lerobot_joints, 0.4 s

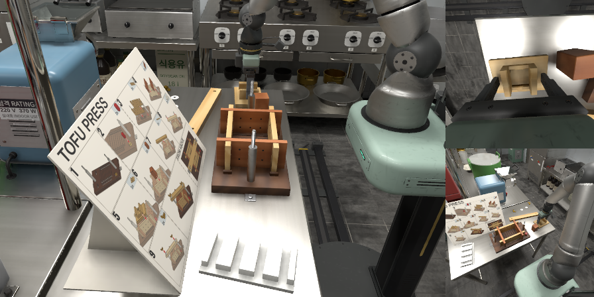R joints 38 30 8 119 -7 32 -28, 414 -229 36, 0 0 -100, -5 100 0, 90. Torso joints 534. Camera 443 861 522, 4 -83 -55, -100 -5 1
{"j1.pos": 38.3, "j2.pos": 29.6, "j3.pos": 7.9, "j4.pos": 119.3, "j5.pos": -7.3, "j6.pos": 31.7, "j7.pos": -28.3, "grip.pos": 82, "t1.pos": 534.5}

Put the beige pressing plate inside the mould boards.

{"j1.pos": 38.2, "j2.pos": 29.5, "j3.pos": 7.9, "j4.pos": 119.4, "j5.pos": -7.3, "j6.pos": 31.6, "j7.pos": -28.3, "grip.pos": 46, "t1.pos": 534.5}
